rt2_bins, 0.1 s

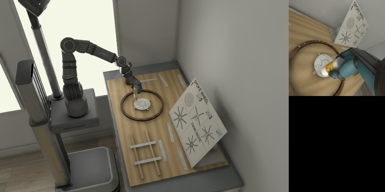R 438 23 121, 0 0 -100, 64 -77 0, 28, tips 13 18 104, 18 59 106, 3 58 105. Base. Camera 199 -1287 1330, 16 71 -69, 97 -23 -2

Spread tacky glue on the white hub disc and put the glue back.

0 129 127 127 128 128 128 214 128 128 128 128 128 128 128 128 128 128 128 128
